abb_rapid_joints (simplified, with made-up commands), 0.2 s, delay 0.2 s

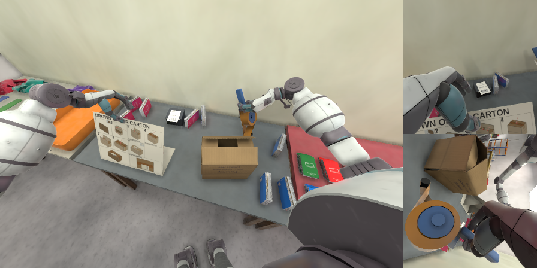R joints 27 52 -7 87 112 -76 -144, 673 -416 243, 75 41 -52, -51 86 -6, 16, tips 24 39 153, 30 76 154, 5 74 154. L joints 47 50 -31 102 76 -63 17, 694 219 308, -10 -43 -90, -93 36 -6, 70, tips 22 -13 153, 30 -103 154, 6 -103 155. Torso joints 555. Base. Head -14 52. Camera 121 -19 768, 60 -15 -78, -25 -97 0
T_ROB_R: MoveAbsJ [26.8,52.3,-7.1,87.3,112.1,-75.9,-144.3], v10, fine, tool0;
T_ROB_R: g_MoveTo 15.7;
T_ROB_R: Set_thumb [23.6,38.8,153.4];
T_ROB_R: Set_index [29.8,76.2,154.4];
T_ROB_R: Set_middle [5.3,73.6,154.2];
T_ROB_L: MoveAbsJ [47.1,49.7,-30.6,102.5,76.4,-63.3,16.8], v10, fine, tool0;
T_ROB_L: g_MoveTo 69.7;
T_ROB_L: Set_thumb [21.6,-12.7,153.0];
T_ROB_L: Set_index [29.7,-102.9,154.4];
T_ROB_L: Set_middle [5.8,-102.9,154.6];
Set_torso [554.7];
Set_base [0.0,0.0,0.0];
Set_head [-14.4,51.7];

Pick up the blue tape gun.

T_ROB_R: MoveAbsJ [28.5,54.2,-6.2,90.0,113.0,-76.8,-139.8], v300, fine, tool0;
T_ROB_R: g_MoveTo 1.0;
T_ROB_R: Set_thumb [21.8,67.8,142.5];
T_ROB_R: Set_index [29.5,58.3,147.5];
T_ROB_R: Set_middle [6.6,63.3,149.9];
T_ROB_L: MoveAbsJ [47.9,49.9,-30.4,102.9,76.7,-64.2,17.5], v80, fine, tool0;
T_ROB_L: g_MoveTo 69.8;
T_ROB_L: Set_thumb [21.5,-12.9,153.0];
T_ROB_L: Set_index [29.5,-102.9,154.4];
T_ROB_L: Set_middle [5.8,-103.1,154.6];
Set_base [-0.1,-0.1,0.0];
Set_head [-14.5,51.7];
